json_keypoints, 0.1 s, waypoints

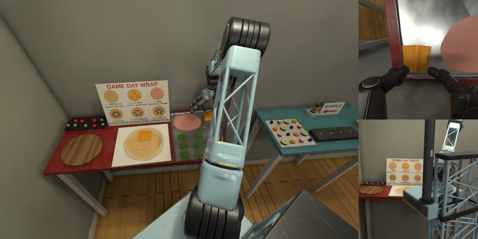R 565 -531 80, -2 -4 -100, 56 83 -4, 38, tips 0 -31 176, 30 124 157, 0 30 178, -30 124 157. Base. Camera 6 154 839, 56 -43 -71, -60 -80 0
{"arm": {"points": [567.5, -526.3, 200.2, 548.9, -555.0, 81.6, 581.3, -506.9, 79.1], "thumb": [0.0, -31.3, 175.9], "index": [30.3, 124.2, 157.1], "middle": [0.0, 30.1, 178.1], "ring": [-30.3, 124.2, 157.3]}, "base": [0.0, 0.0, 0.000]}

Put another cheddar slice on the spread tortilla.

{"arm": {"points": [570.8, -520.9, 196.2, 548.5, -555.3, 77.9, 588.4, -496.1, 74.7], "thumb": [0.0, -38.4, 175.9], "index": [30.3, 124.5, 156.8], "middle": [0.0, 36.0, 178.1], "ring": [-30.3, 124.4, 156.9]}, "base": [-0.3, 0.0, 0.001]}
